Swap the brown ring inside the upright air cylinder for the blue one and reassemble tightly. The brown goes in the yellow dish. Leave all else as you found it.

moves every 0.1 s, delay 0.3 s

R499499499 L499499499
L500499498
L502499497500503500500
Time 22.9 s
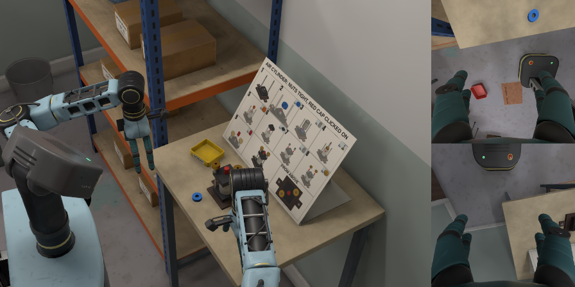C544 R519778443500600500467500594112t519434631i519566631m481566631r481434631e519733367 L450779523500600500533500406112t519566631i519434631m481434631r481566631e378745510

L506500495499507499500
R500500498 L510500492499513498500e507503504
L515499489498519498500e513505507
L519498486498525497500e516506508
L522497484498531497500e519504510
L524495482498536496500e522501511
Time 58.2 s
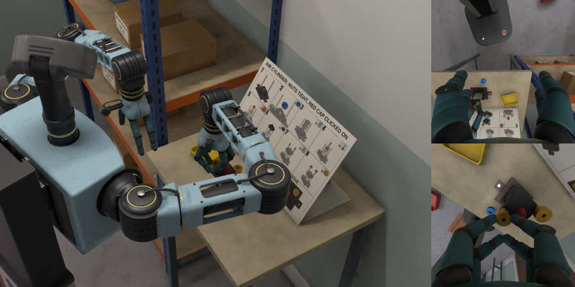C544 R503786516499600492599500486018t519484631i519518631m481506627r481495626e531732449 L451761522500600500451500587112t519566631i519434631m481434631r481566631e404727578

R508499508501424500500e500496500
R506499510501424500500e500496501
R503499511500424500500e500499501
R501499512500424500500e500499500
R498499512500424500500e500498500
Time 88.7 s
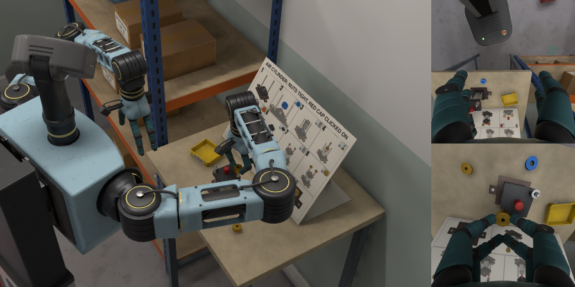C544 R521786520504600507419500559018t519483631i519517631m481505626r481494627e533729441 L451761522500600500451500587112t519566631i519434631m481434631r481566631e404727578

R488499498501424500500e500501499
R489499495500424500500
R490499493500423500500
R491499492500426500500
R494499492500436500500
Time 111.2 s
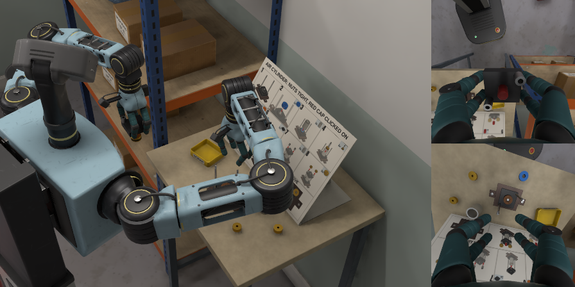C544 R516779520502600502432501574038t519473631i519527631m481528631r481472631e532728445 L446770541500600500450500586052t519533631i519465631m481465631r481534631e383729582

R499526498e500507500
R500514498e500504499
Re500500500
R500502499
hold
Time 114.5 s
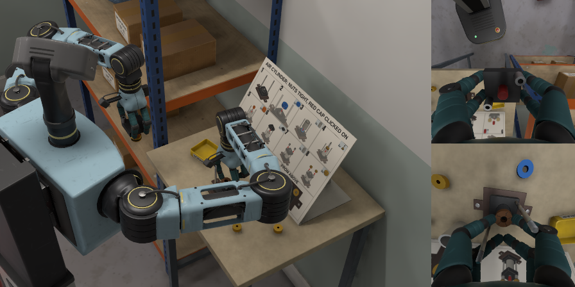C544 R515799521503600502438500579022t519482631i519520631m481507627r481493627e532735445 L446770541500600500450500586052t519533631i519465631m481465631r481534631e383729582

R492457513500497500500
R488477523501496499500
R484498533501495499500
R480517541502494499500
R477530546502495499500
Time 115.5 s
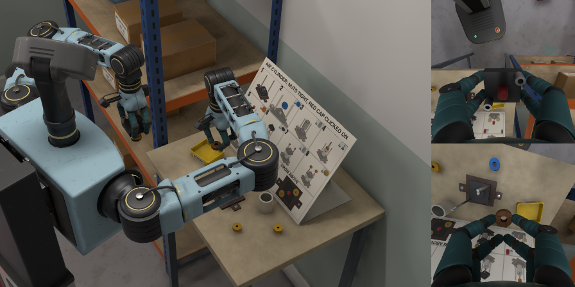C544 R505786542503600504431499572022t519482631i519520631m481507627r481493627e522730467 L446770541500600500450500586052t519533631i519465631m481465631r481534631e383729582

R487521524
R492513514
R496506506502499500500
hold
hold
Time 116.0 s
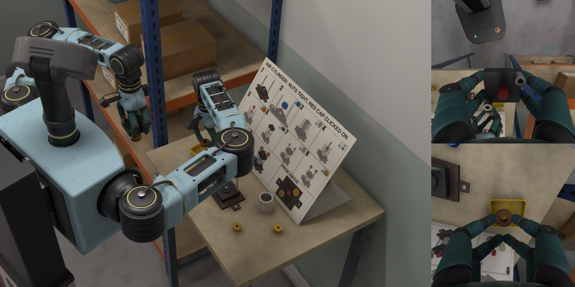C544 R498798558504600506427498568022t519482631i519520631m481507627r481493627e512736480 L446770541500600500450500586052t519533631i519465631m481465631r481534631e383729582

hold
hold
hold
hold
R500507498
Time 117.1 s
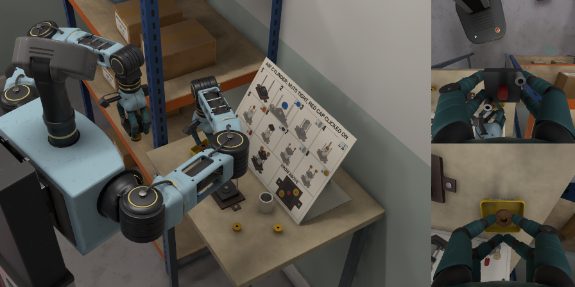C544 R497807559503600508427497568022t519482631i519520631m481507627r481493627e510741480 L446770541500600500450500586052t519533631i519465631m481465631r481534631e383729582

hold
hold
hold
hold
Rt500504499i500493498m500499500
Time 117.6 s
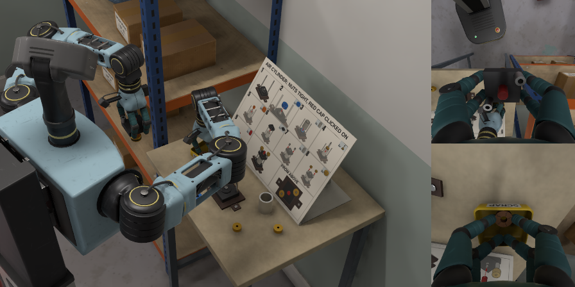C544 R497813559504600508427497568023t519482631i519521631m481507627r481493627e510744480 L446770541500600500450500586052t519533631i519465631m481465631r481534631e383729582

Rt500499500i500499500m500499500r500499500
Rt500498500i500502500m500502500r500498500
Rt500496500i500504500m500504500r500495500
Ri500504500m500505500
Rm500505501r500495501
Ri500499500m500507502r500493502
Rm500506502r500493502
R500496499m500505501r500495501
R500491499e500493501
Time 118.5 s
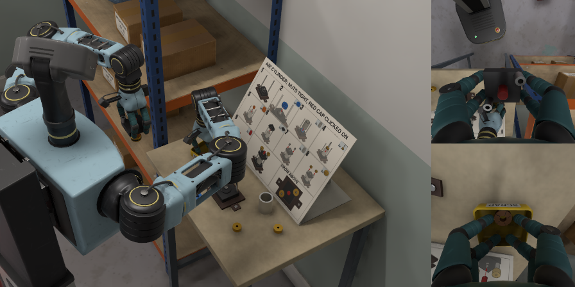C544 R497813559504600508427497568031t519477631i519525631m481513628r481487628e510744480 L446770541500600500450500586052t519533631i519465631m481465631r481534631e383729582

R499480498500495500500t500495500i500504500m500508501r500492501
R499468497499487499500m500509501r500492501
R498461492499477499500i500504500r500492501
R497462485498467499500m500505501r500495501
R496470480498461499500m500503501
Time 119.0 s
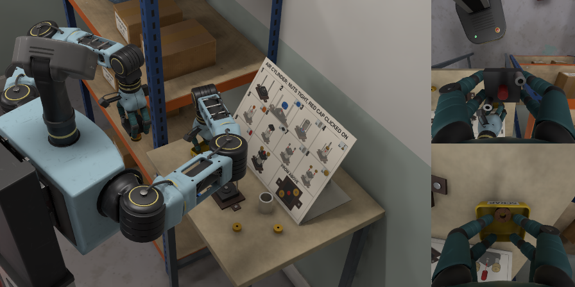C544 R497808559503600508423497564036t519474631i519525631m481522630r481478630e511740480 L446770541500600500450500586052t519533631i519465631m481465631r481534631e383728582

R495481478498457499500r500498501e514488487
R494491473498453498500
R491499465498447498500m500501500
R488504454498440499500
R486507444497434499500
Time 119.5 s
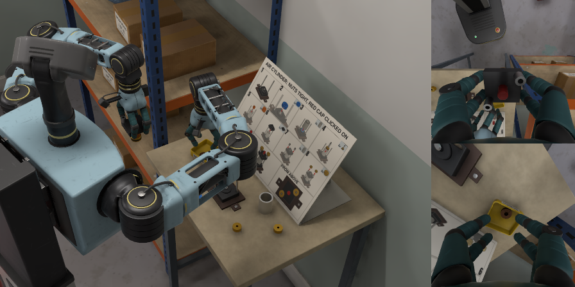C544 R495797552502600507401500515039t519472631i519527631m481527631r481473631e517734475 L446770541500600499450500586052t519533631i519465631m481465631r481534631e383729582

R484509438497431499500e523501463
R483510435497430500500e520498464
R484510440497435500500e517499466
R486508448497444500500
R490508462498459500500
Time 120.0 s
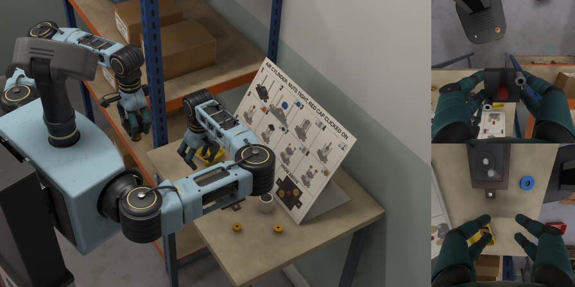C544 R490799530499600505429502430039t519472631i519527631m481528631r481472631e526734461 L446770541500600500450500586052t519533631i519465631m481465631r481534631e383729582

R494509476498475501500
R497509488
hold
R499503498499499500500
hold
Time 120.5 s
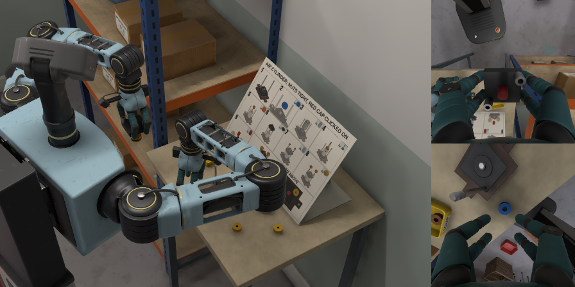C544 R486803516497600501477501403039t519472631i519527631m481528631r481472631e530735452 L446770541500600500450500586052t519533631i519465631m481465631r481534631e383729582

hold
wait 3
R499506499
R498513500
R498522500
R499527500
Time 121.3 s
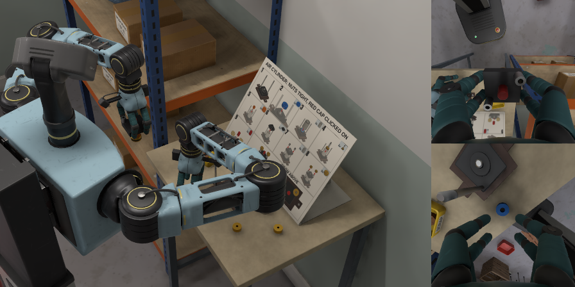C544 R486804515497600500478500402039t519472631i519527631m481528631r481472631e530736453 L446770541500600500450500586052t519533631i519465631m481465631r481534631e383729582

R499525499
R499518498t500506500i500494500m500494500r500506500
R500510498t500501500i500497500m500498500r500503500
R500505499t500505499i500492498m500492498r500508498
Rt500505500i500495500m500495500r500505500
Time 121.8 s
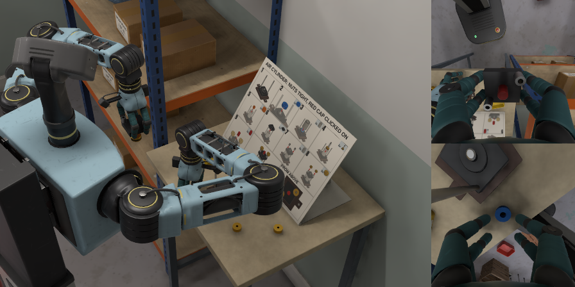C544 R485813516496600500478499402039t519472631i519527631m481528631r481472631e529741454 L446770541500600500450500586052t519533631i519465631m481465631r481534631e383729582

Rt500504500r500505500
Rt500504501i500497501m500497501r500504501
Rt500504500i500497500m500497500
Rt500502499i500496499m500497499r500504499
Rt500505498i500491497m500492497r500508497
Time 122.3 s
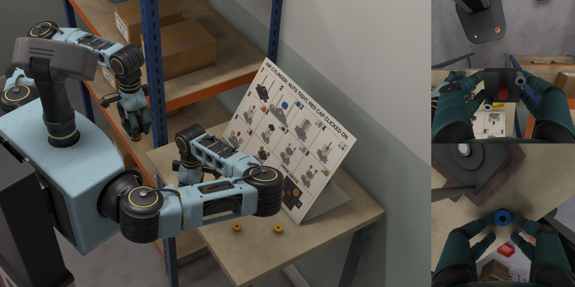C544 R485815516497600500478500402026t519479631i519520631m481520631r481481631e529741454 L446770541500600500450500586052t519533631i519465631m481465631r481534631e383729582

R500498498t500507497i500487495m500489496r500511495
R500492499m500491497
R500480499501503500500t500508498i500487496m500493498r500507498
R499465499501508500500r500503499e503481497
R499451499500514500500
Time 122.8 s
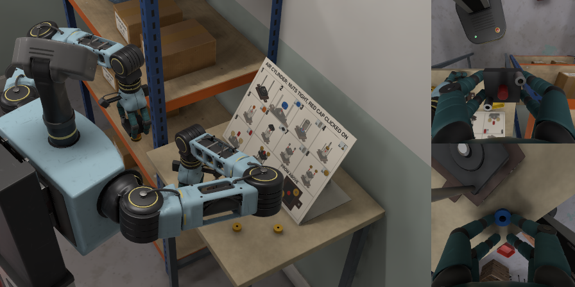C544 R485814515497600500478500402022t519480630i519518630m481510628r481491627e529741454 L446770541500600500450500586052t519533631i519465631m481465631r481534631e383729582

R499439499500519500500t500508498m500499500
R503433500499522500500
R510431502499524500500
R520434505499524500500
R531439508500524500500
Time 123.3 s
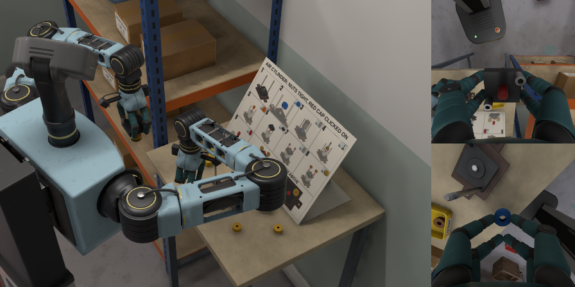C544 R486794516497600502459501409022t519480631i519518631m481508627r481493627e530732452 L446770541500600500450500586052t519533631i519465631m481465631r481534631e383729582

R540448511500524500500e500478492
R545458512500524500500e499481494
R542474512499523500500
R535493510500523500500
R525515507500522500500
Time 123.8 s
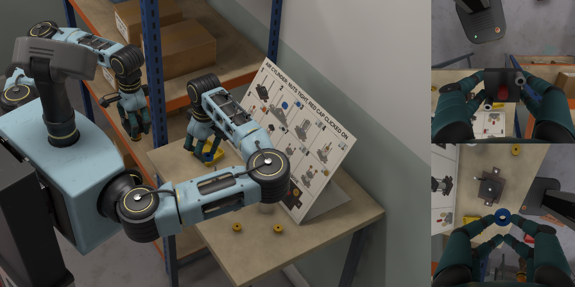C544 R498770519497600503431500428022t519480631i519518631m481508627r481493627e531722448 L446770541500600500450500586052t519533631i519465631m481465631r481534631e383729582

R515537503500522499500
R507553501500520499500
R502564499500516499500e502523501
R500566499501510500500
R499562498501505500500
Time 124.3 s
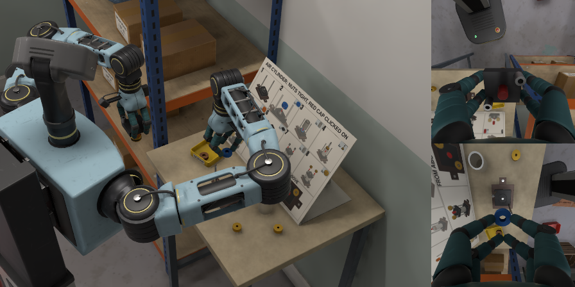C544 R509777523498600502411500454022t519480631i519518631m481508627r481493627e531725448 L446770541500600500450500586052t519533631i519465631m481465631r481534631e383729582

R499550498
R499536498
R499522499
R499511499
hold
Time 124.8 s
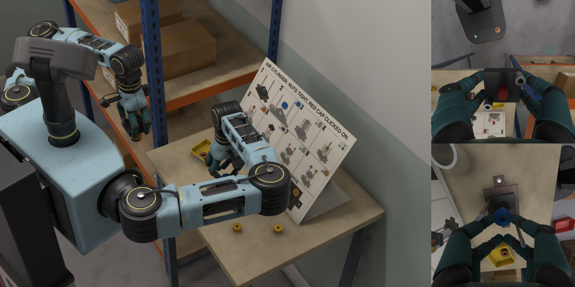C544 R509800523498600503407499462022t519480631i519518631m481508627r481493627e531733448 L446770541500600500450500586052t519533631i519465631m481465631r481534631e383729582

hold
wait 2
R499500499
R499502499
R499504499
R500505499
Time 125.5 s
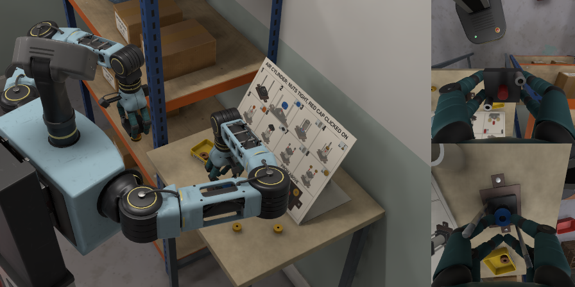C544 R509804522498600503407500462022t519480631i519518631m481508627r481493627e531736448 L446770541500600500450500586052t519533631i519465631m481465631r481534631e383729582

R500506499
R500507499
R499507499
R499506499
R499504499
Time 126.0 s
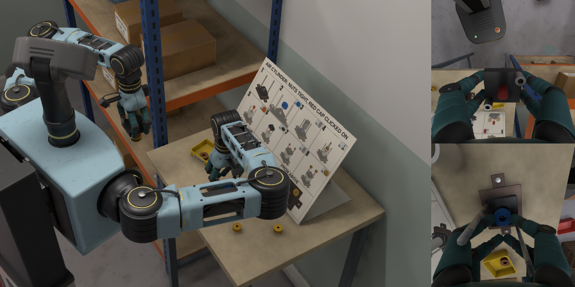C544 R509806522499600503407500462022t519480631i519518631m481508627r481493627e531737448 L446770541500600500450500586052t519533631i519465631m481465631r481534631e383729582

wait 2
Rt500506499i500490497
Rt500502499i500497499
Rt500499500i500501500m500501500r500499500
Rt500497500i500503500m500503500r500497500
Rt500495500i500505500m500506500r500494500
Rt500491500i500509500m500515502r500485503
Rt500494500i500507500m500515503r500484503
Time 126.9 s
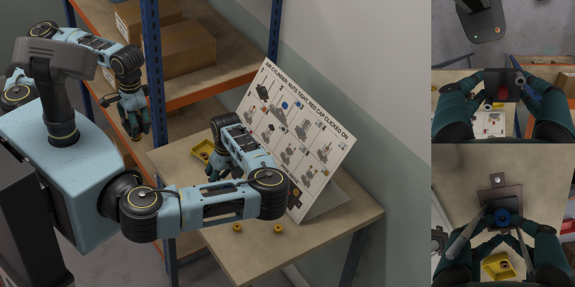C544 R509808523499600503407500462025t519479631i519520631m481508627r481493627e531738449 L446770541500600500450500586052t519533631i519465631m481465631r481534631e383729582

Rt500498500i500504500m500513503r500486503
Rm500508502
Rr500495501
hold
R499494499m500502500
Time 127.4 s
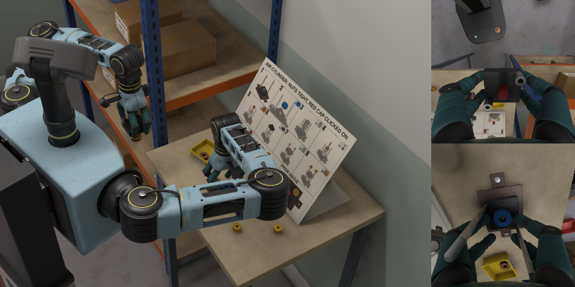C544 R509808522498600503407500462040t519472631i519528631m481524630r481476630e531738449 L446770541500600500450500586052t519533631i519465631m481465631r481534631e383729582

R499487499
R499472499
R500459499i500499500m500499500r500501500e502480499
R500446499m500499500r500500501
R500438499500502500500
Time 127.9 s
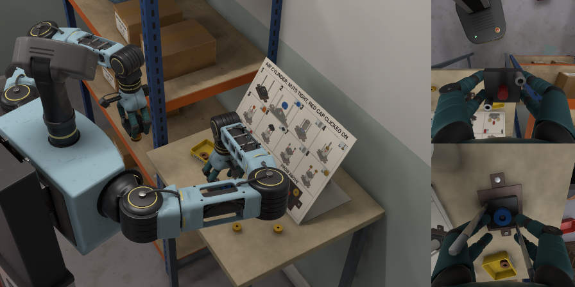C544 R509807522499600503407500462039t519472631i519528631m481527631r481473631e531737448 L446770541500600500450500586052t519533631i519465631m481465631r481534631e383729582

R504440496499508500500
R510449493499515500500
R520467487498522500500
R529484482498527500500
R540502475498528500500e505500473
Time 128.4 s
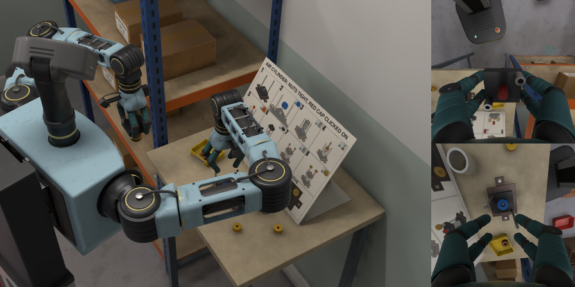C544 R510783522499600504406500467038t519473631i519527631m481527631r481473631e532726446 L446770541500600500450500586052t519533631i519465631m481465631r481534631e383729582

R548514470499529500500e505504468
R552522467499530500500e504506468
R551525468498531500500
R541530475498528500500
R528534482498522499500
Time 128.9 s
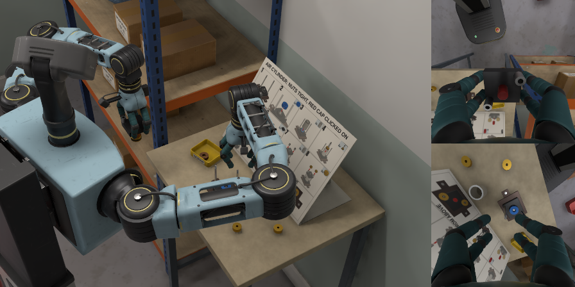C544 R525780513500600502400500504038t519473631i519527631m481527631r481473632e534726434 L446770541500600500450500586052t519533631i519465631m481465631r481534631e383729582

R514532490499514499500
R506524495500508499500
R501514498
hold
hold
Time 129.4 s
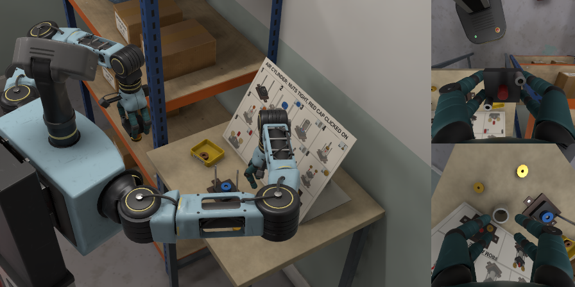C544 R539793505500600500407500537038t519473631i519527631m481527631r481473632e534731429 L446770541500600500450500586052t519533631i519465631m481465631r481534631e383729582

hold
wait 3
R499506499
R499513500
R499522500
R500527500
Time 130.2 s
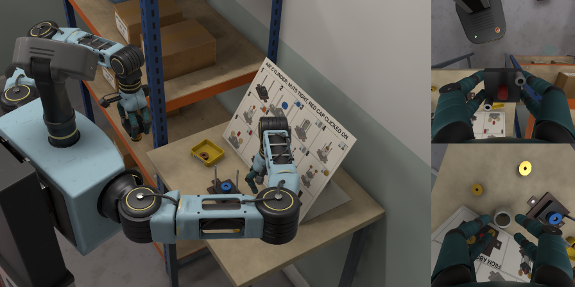C544 R539796505500600500408500539038t519473631i519527631m481527631r481473632e534732429 L446770540500600500450500586052t519533631i519465631m481465631r481534631e383729582

R500525499
R499519499
hold
R499504499
hold
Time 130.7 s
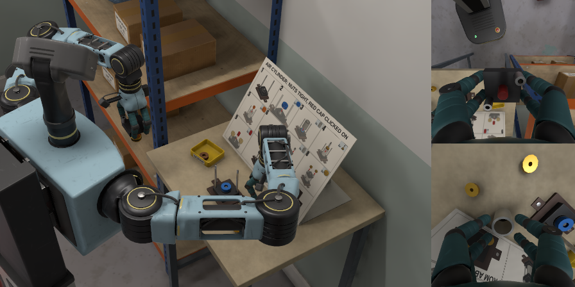C544 R539804505500600500408500539038t519473631i519527631m481527631r481473632e534735430 L446770541500600500450500586052t519533631i519465631m481465631r481534631e383729582

Rt500505500i500494500m500495500r500506499
Rt500511500i500490500m500490500
Ri500495500m500494500
Rt500504500i500495500m500495500r500505500
Rt500502500i500497500m500496500r500504500
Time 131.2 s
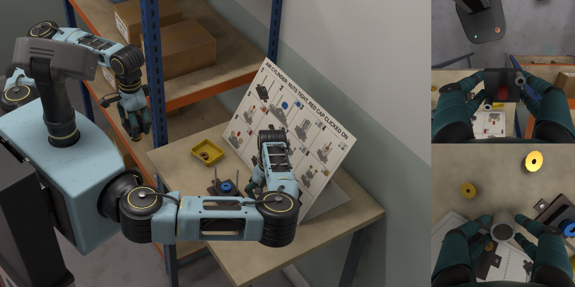C544 R539807505500600500408500539033t519475631i519524631m481525631r481475631e534736430 L446770540500600500450500586052t519533631i519465631m481465631r481534631e383729582

Rt500499500m500500501r500504500
Rt500502499i500498499m500498499r500502499
Rt500505499i500494498m500493498r500506498
Rt500507498i500491497m500490496r500508497
Rm500491497
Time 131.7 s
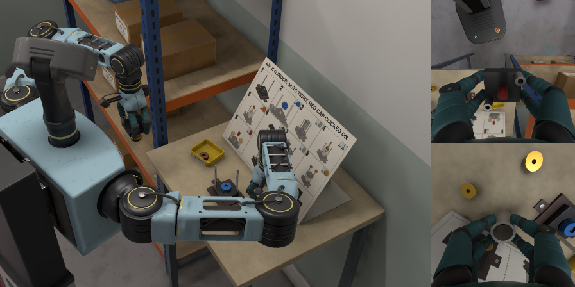C544 R539807505500600500408500539021t519481631i519518631m481519631r481481631e534736430 L446770541500600500450500586052t519533631i519465631m481465631r481534631e383729582

Lt500485497m500525493r500477495
hold
hold
R499494499
R499486500
R498472500500499500500
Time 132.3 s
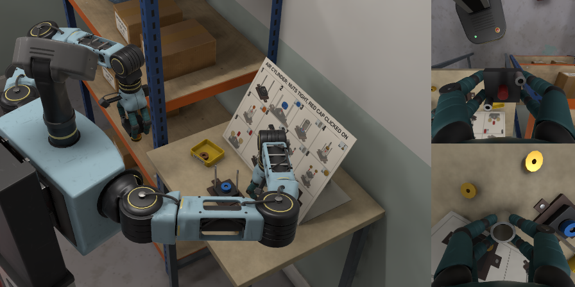C544 R539807505500600500408500539018t519483630i519517630m481517630r481482630e534736430 L446770540500600500450500586052t519533631i519465631m481466631r481534631e383729582

R495459501e501484500
R489447504500498500500e500480504
R483440507500497500500e499475507
R474438511500496500500
R467439514499496500500
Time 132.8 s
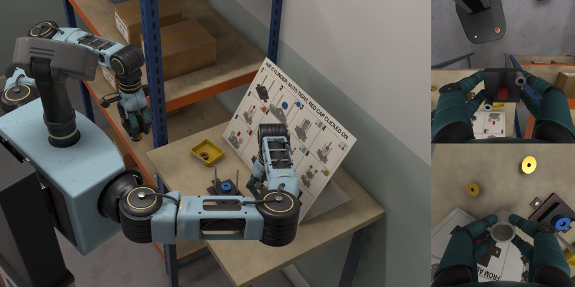C544 R539800505500600500408500538018t519483630i519517630m481517630r481482630e534733429 L446770541500600500450500586052t519533631i519465631m481466631r481534631e383729582

R461442517499496500500
R459445518499496500500
R459452518500496501500
R461461517500496501500
R467480514500497501500
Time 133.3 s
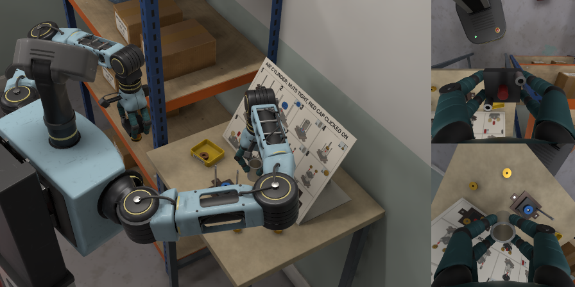C544 R527773511501600500406500533018t519483630i519517630m481517630r481482630e533722435 L446770540500600500450500586052t519533631i519465631m481466631r481534631e383729582

R474499511500497500500
R482523507500497500500e500506510
R489542503500497500500e502514506
R495557500500497501500e504522501
R498564499e504527500
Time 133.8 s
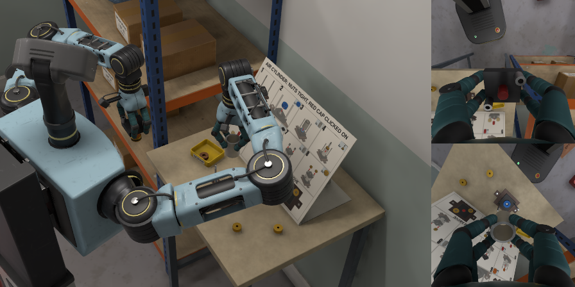C544 R513763517501600500404501529018t519483630i519517630m481517630r481482630e531718444 L446770541500600500450500586052t519533631i519465631m481466631r481534631e383729582

R499563499e503526500
R499556499e501521503
R499542498e501517500
R499528498e500513502
R499515498e500508501
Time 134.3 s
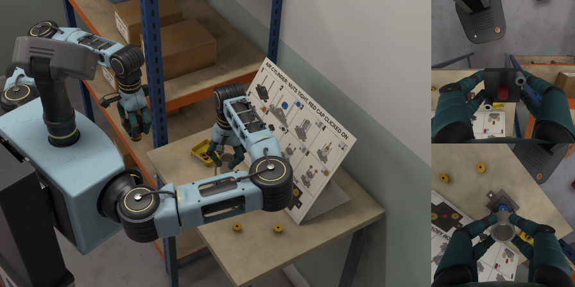C544 R511786518500600499403500526018t519483630i519517630m481517630r481482630e532728445 L446770541500600500450500586052t519533631i519465631m481466631r481534631e383728582

Re500503500
hold
hold
hold
hold
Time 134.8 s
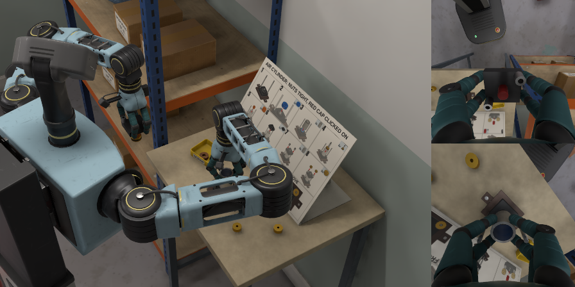C544 R511796518500600500403500526018t519483630i519517630m481517630r481482630e532731445 L446770541500600500450500586052t519533631i519465631m481466631r481534631e383729582

R500500499
R500501499
R500502499
R500504499
R500505499
R500506499
R499506499
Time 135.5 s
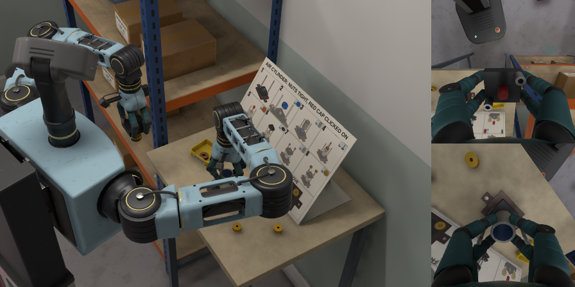C544 R511797518500600500403500526018t519483630i519517630m481517630r481482630e532731445 L446770541500600500450500586052t519533631i519465631m481466631r481534631e383729582

R499506499
R499506499
R500506499
R500505499
hold
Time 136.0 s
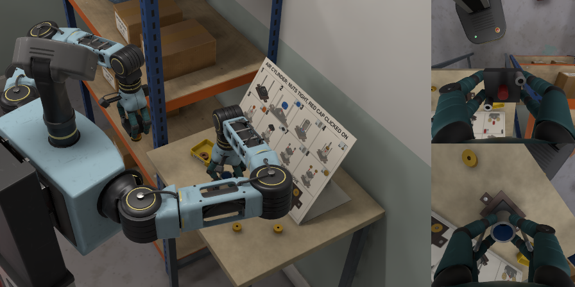C544 R511800518500600500403500526018t519483630i519517630m481517630r481482630e532733445 L446770541500600500450500586052t519533631i519465631m481466631r481534631e383729582

Rr501506498
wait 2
R499501499t500503499i500496499m500496499r500503499
Rt500499500i500501500m500499500r500501500
Rt500498500i500502500m500502500r500498500
Rt500496500i500504500m500504500r500496500
Rt500491500i500509500m500509500r500491500
Rt500490500i500509500m500510500r500490500
Rt500494500i500506500m500506500r500495500
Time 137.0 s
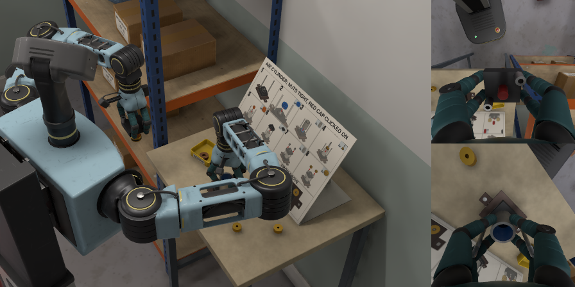C544 R511801518500600500403500526021t519482631i519518631m481519631r481481630e532733446 L446770541500600500450500586052t519533631i519465631m481466631r481534631e383729582

hold
R500496499r500501500 L502499498
R500492499 L506499497
R500482499 L515499494
R499471499 L526498490
